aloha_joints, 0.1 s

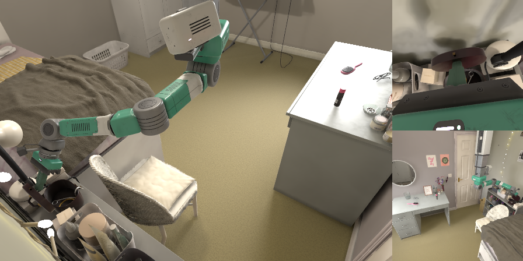R joints 8 94 101 76 -57 -65 105, 564 -471 998, 62 -23 -75, -35 -94 0, 0. Torso joints 285. Base. Camera 923 249 1739, -70 -23 -68, -27 96 -5
[0.141, 1.646, 1.757, 1.320, -0.995, -1.134, 1.840, 0.00, 0.285, 0.000, 0.000, 0.000]

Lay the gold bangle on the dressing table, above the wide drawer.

[0.143, 1.643, 1.756, 1.318, -0.997, -1.136, 1.842, 0.00, 0.285, 0.000, 0.000, 0.000]
